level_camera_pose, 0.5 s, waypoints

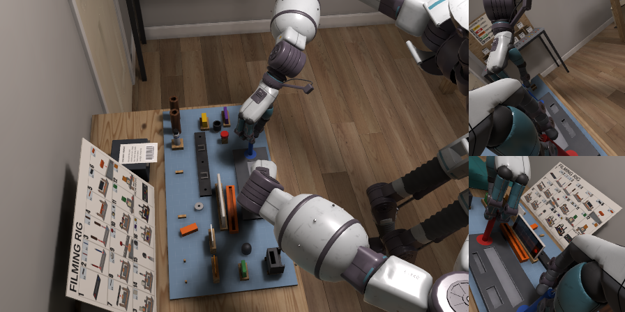R 71 1053 887, -6 100 -5, -77 -8 -63, 3, tips 21 46 152, 34 69 154, 8 70 155. L 94 1050 673, -1 100 9, -5 9 -99, 3, tips 22 -46 153, 34 -68 154, 9 -70 155. Base. Camera 1167, 1 79 61, 100 -1 0
R518763472494600495423492437003t500500500i500500500m500500500 L523763418499600509495509401003t500500500i500500500m500500500 B500500500

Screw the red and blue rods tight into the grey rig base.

R518763471491600502403491523000t501508498i499496498m500495498 L523763418507600505419509442000t498490497i499505498m500508497
